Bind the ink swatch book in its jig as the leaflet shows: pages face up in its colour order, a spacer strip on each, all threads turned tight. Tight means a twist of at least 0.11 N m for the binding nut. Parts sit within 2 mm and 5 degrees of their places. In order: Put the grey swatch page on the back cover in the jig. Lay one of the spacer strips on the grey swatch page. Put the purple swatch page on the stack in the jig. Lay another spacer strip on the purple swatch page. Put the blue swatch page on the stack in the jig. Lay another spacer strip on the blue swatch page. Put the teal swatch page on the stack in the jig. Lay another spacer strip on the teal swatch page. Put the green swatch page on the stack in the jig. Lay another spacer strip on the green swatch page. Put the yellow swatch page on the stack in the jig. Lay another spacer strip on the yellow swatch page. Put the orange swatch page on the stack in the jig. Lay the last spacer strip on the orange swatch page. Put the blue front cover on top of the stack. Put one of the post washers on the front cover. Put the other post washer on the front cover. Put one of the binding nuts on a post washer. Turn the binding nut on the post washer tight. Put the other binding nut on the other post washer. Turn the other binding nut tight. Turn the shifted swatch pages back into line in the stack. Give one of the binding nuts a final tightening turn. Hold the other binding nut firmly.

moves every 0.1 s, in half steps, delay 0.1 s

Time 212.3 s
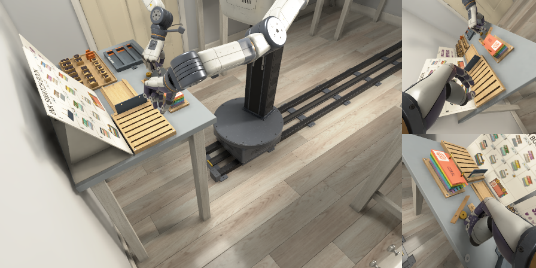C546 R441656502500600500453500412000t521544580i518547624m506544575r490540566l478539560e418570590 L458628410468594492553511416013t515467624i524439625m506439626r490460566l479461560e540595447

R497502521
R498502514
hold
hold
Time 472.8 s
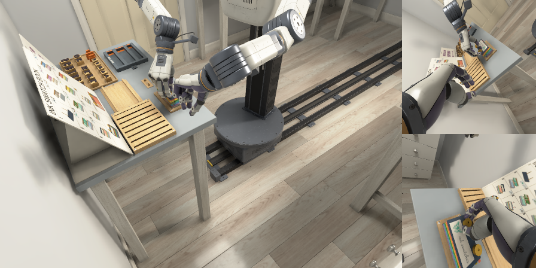C546 R458645452500600500457500410017t516531624i524562625m507564625r490542557l478542551e433587549 L482618396469595492553511416013t515467625i524440625m507439626r490460566l479461560e552589441

R501500497501618502500
R502500499503620501500e572508421
R502500499502620499500
R500500500502620499500e594508418
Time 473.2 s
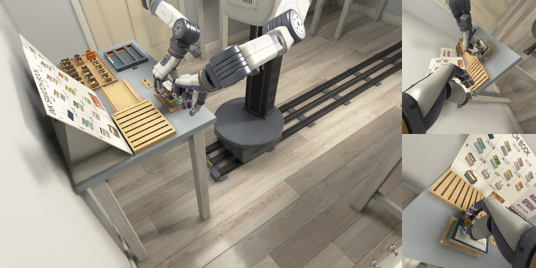C546 R458645451501600499405500470017t516531624i524562625m507564625r490542556l478542551e447589535 L482618396469595492553511416013t515467625i524440625m507439626r490460566l479461560e552589441

R503500501502618499500
R503500501503608501500e605506432
R503502503503570501500
hold
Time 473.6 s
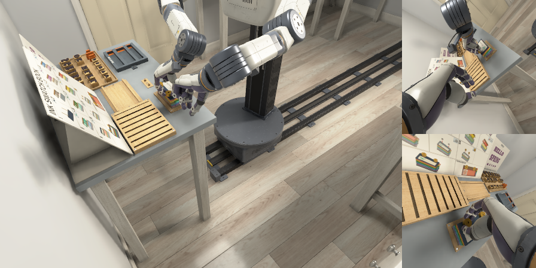C546 R458645451500600500408500539017t516531624i524562625m507564625r490542556l478542551e465591522 L482618396469595492553511416013t515467625i524440625m507439626r490460566l479461560e552589441

R502500504502506499500
Rt500505499i499499500m499495498r500501500
Rt500506499
Rt500507498i499498499
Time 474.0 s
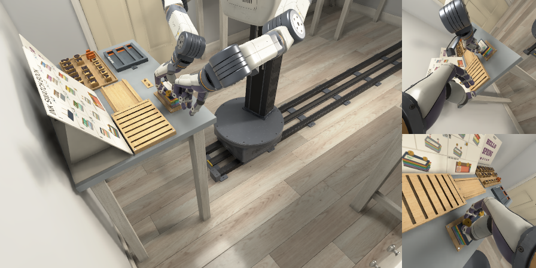C546 R458645451500600500409500541017t516531624i523563625m506563625r490543556l478542551e466591522 L482618396469595492553511416013t515467625i524440625m507439626r490460566l479461560e552589441

Rt500506498i500498499
Rt500502500i500499500m500499500
Rt500499500i500501500m500501500
Rt500497500i500503500m500503500
Rt500496500i500504500m500504500
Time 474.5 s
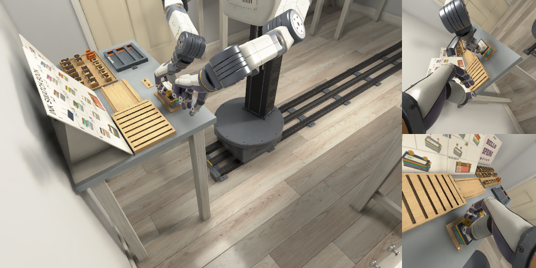C546 R458645451500600500409500541019t517530624i524564625m506565626r490543556l478542551e466591522 L482618396469595492553511416013t515467625i524440625m507439626r490460566l479461560e552589441

hold
Rt500498500
Rt499499500r500500503l500500502
R500500500500492500500t499499500i500501500r500498506l500499503
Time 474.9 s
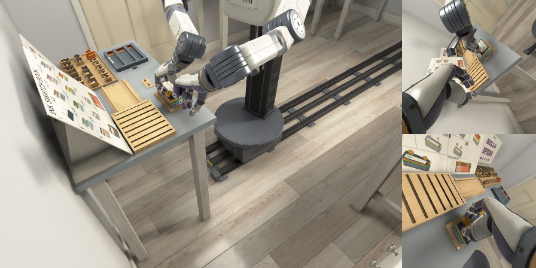C546 R459645451500600500409500541026t516526624i524567625m506568626r490543557l478542552e466591522 L482618396469595492553511416013t515467625i524440625m507439626r490460566l479461560e552589441

R499500498500456500500r500499504l501497504
R499500498499416498500t499499500r500497504l501498505e417486549
R497500503499392498500r500498504l500500503
R500500504500384500500r500499504l500500503
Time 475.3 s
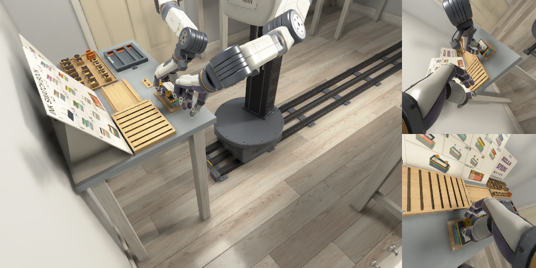C546 R459645451500600500400500493028t515525624i524568625m506568626r490540563l478539557e453589530 L482618396469595492553511416013t515467625i524440625m507439626r490460566l479461560e552589441

R501500502500382500500r500500502e411484580
R501500502500382500500r500501502
R499500503499382498500l501500501e431490580
R498498501499382498500
